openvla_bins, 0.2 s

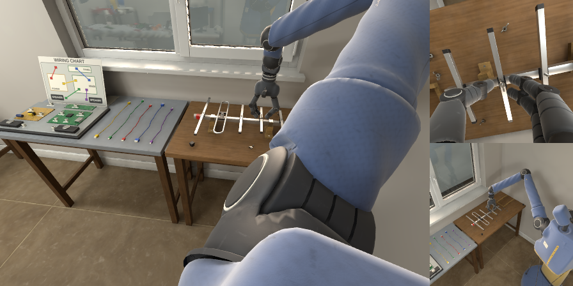R 236 -143 997, 0 76 65, -90 -28 32, 27, tips 0 -26 176, 15 24 179, -15 23 178. Base. Head -63 40. Camera 653, 0 -76 -64

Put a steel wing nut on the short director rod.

128 127 128 129 127 127 40 128 130 128 128 128 128 128 128 128 128 128 128 128 128
